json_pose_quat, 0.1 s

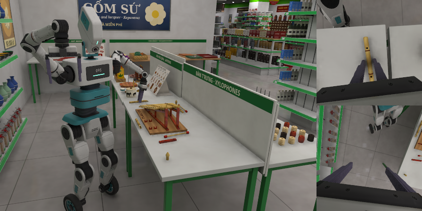R 420 -429 447, 0 0 -100, 50 87 0, 128. L 6 579 16, -11 -18 -98, -86 51 0, 31. Base. Camera 1565 -1138 739, -58 75 -31, 79 62 2
{"right": {"position": [0.420, -0.429, 0.447], "rotation": [0.000, 0.258, 0.966, 0.002], "gripper": 0.128}, "left": {"position": [0.006, 0.579, 0.016], "rotation": [0.093, 0.493, -0.864, 0.051], "gripper": 0.031}, "base": [0.000, 0.000, 0.000]}

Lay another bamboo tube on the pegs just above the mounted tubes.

{"left": {"position": [0.005, 0.579, 0.015], "gripper": 0.000}}
